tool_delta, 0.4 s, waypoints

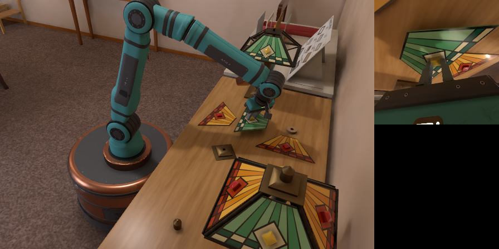R 294 752 1011, -14 93 34, -93 -2 -36, 21. Base. Camera 809, 1 62 78, 100 -1 0

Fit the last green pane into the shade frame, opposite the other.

R365566433500518530479 B500500500
